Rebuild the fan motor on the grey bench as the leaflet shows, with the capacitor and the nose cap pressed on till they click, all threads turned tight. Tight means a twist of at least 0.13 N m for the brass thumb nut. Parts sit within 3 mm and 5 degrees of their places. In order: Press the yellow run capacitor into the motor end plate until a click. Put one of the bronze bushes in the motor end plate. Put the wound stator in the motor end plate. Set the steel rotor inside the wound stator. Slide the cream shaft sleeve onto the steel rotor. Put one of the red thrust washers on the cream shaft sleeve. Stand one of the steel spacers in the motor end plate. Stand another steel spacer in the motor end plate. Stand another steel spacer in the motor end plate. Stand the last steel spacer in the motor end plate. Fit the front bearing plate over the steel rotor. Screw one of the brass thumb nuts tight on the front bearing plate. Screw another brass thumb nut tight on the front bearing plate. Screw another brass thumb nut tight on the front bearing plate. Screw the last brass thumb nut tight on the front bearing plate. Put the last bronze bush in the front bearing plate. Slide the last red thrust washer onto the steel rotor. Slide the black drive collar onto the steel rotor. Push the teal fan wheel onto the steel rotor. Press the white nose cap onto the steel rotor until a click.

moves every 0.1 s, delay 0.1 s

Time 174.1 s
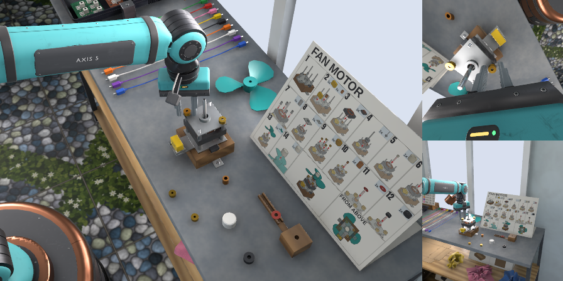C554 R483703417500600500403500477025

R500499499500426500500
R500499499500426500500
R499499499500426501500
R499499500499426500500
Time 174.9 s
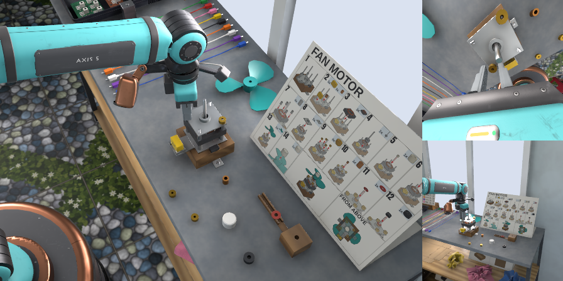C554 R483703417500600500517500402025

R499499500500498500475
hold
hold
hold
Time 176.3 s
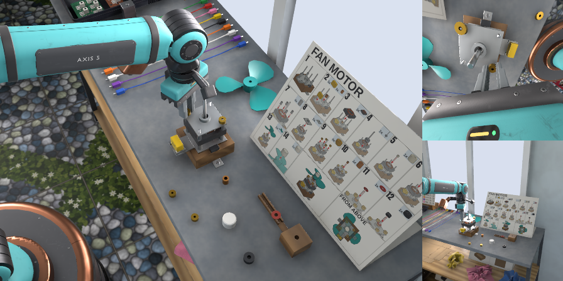C554 R483703417500600499424499435016

R499499499500574499500
R499499499500574499500
R499499499500574500500
R499499499500574500500
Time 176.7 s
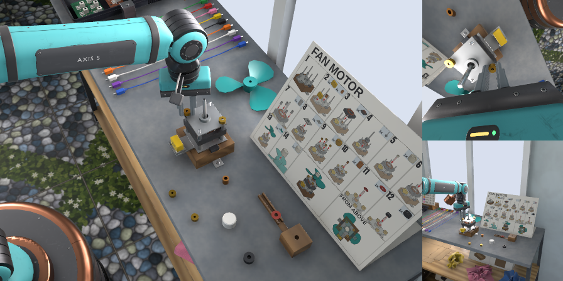C554 R483703417500600500401500513016

R499499499500574500500
R499499499500574499500
R498499499500573499500
R498499499500573499500
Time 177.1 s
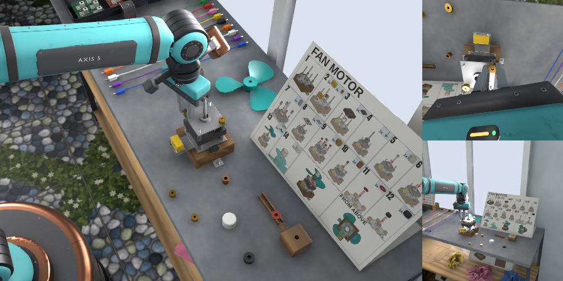C554 R483703417500600500435500576016

R498499499500574500500
R498499499500574500500
R498499499500574500500
R498499499500574500500
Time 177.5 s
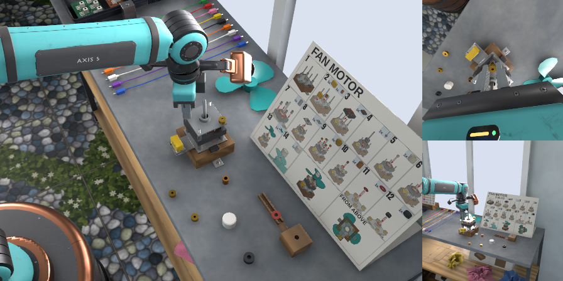C554 R483703417500600500523500597016

R498499499500574500500
R498499500500574501500
R498498500500574501500
R498498500500573501500
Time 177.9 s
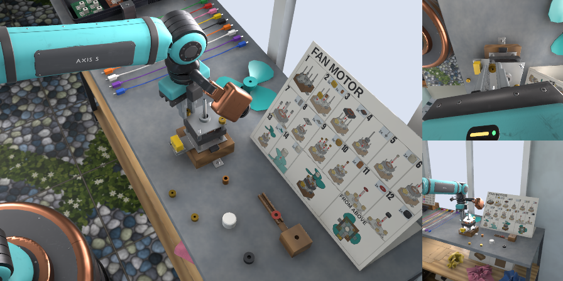C554 R483703417501600500587499549016

R499498500500573501500
R499498500500574501500
R499498500500574500500
R499498500500570500510
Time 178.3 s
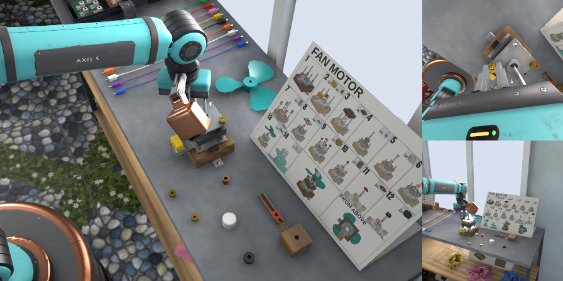C554 R483703417500600500598499478016

R499498500500550500509
R499498500501528500500
hold
R499499499501498501500
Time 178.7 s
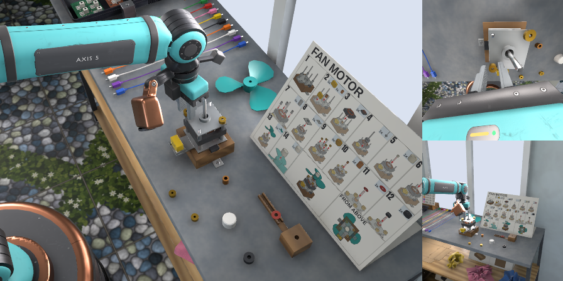C554 R483703417501600499565499424025

R499499499500477501500
R499499499500454500500
R499499499500436500500
R499499499500428500500
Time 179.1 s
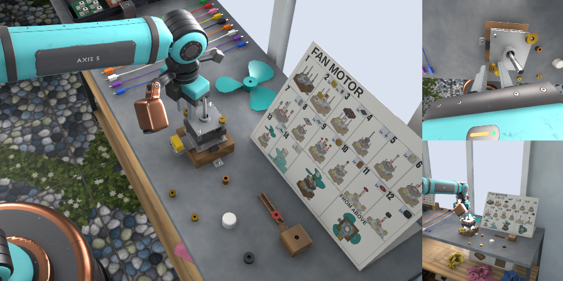C554 R483703417500600500577500437025

R499499500500426500500
R499499500500426499500
R499499500500426499500
R499499499500426499500
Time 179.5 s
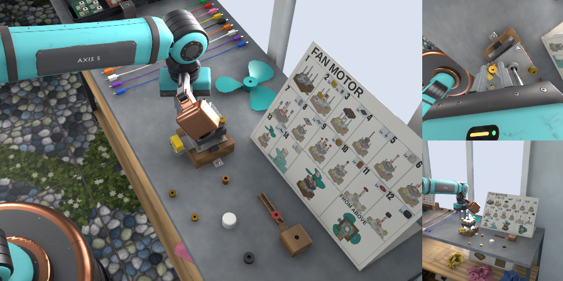C554 R483703417499600500599501513025

R499499499500426500500
R499499499500426500500
R499498499500426500500
R499498499501427500500
